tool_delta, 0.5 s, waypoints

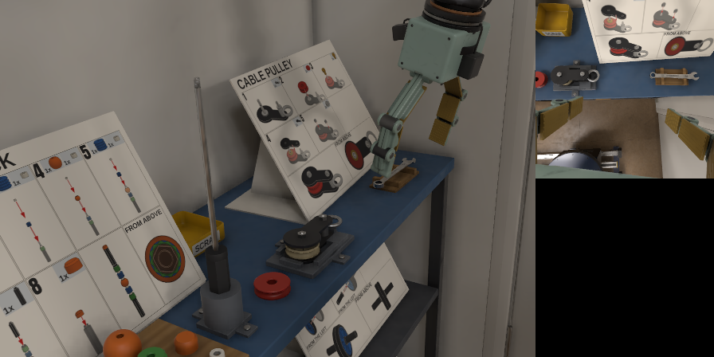R 223 364 945, -19 97 17, 69 1 73, 176. Camera 495, -3 38 92, 100 7 0

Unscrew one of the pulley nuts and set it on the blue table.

R482390474510476436501
